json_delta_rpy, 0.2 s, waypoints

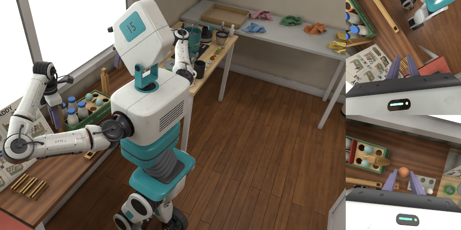R 552 -325 247, 23 4 -97, 21 -98 1, 42. L 310 290 323, 0 0 -100, -96 28 0, 26. Base. Camera -592 800 1184, 42 -64 -64, -81 -59 6

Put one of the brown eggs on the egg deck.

{"right": {"position": {"x": 7.1, "y": 47.1, "z": 36.9}, "rotation": {"roll": 0.0, "pitch": 0.0, "yaw": 9.2}, "grip": 0.31}, "left": {"position": {"x": 0.3, "y": -0.3, "z": 0.0}, "rotation": {"roll": -0.1, "pitch": 0.0, "yaw": 0.0}}, "base": {"forward": 0.0, "left": 0.1, "turn_left": 0.0}}
